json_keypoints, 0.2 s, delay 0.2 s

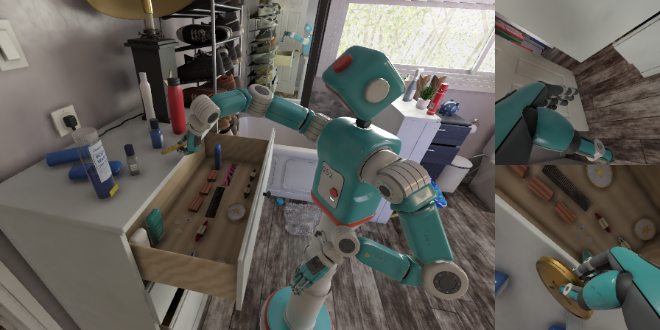R 466 -249 305, 65 -63 -42, -27 33 -91, 6, tips 9 22 82, 11 38 83, 3 37 83, -8 36 80, -18 34 71. L 229 146 60, 0 0 -100, -100 0 0, 63, tips 10 8 81, 14 -69 82, 3 -70 83, -8 -70 80, -19 -69 68. Camera 528 393 649, -34 -76 -55, -92 38 5
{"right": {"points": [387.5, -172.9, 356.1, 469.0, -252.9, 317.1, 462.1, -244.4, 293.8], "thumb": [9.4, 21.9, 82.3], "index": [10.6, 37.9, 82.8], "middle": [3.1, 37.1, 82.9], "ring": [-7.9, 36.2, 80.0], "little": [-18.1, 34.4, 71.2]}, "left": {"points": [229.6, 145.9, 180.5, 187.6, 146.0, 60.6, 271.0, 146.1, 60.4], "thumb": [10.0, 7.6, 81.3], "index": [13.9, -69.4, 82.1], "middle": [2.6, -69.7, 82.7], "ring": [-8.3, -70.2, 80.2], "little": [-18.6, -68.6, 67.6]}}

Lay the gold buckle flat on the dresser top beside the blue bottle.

{"right": {"points": [400.6, -219.0, 352.7, 496.7, -279.4, 312.7, 489.9, -274.9, 294.5], "thumb": [11.0, 48.5, 68.4], "index": [13.0, 21.8, 74.8], "middle": [3.3, 27.4, 77.9], "ring": [-7.6, 33.7, 79.0], "little": [-18.1, 34.1, 71.1]}}
